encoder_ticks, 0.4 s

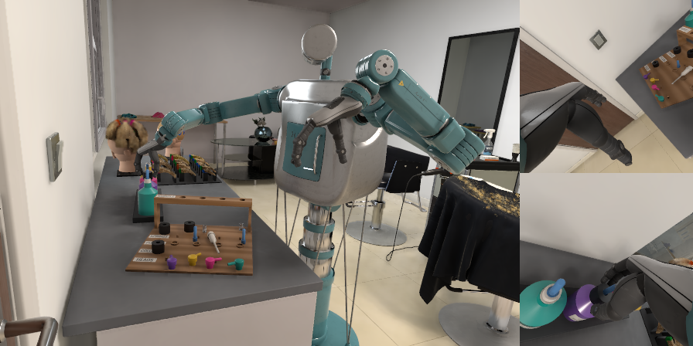R joints 74 46 -77 87 39 -90 95, 571 -361 147, 0 -1 -100, 58 -81 0, 45, tips 15 17 124, 24 77 126, 6 77 126. L joints 40 68 -4 117 77 -91 14, 438 381 338, 0 0 -100, -97 26 0, 96, tips 15 12 123, 21 -106 124, 4 -106 125. Torso joints 365. Base. Camera 976 883 476, -58 -78 -24, -81 59 6
2887,2572,1167,3034,2487,1027,3131,45,15,17,124,24,77,126,6,77,126,2498,2827,2006,3374,2919,1011,2212,96,15,12,123,21,-106,124,4,-106,125,365,0,0,2048

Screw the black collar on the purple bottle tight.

2873,2722,1160,3096,2626,1405,2617,45,15,17,124,23,77,126,6,77,126,2498,2827,2005,3374,2918,1011,2212,96,15,12,123,21,-106,124,4,-106,125,365,0,0,2048
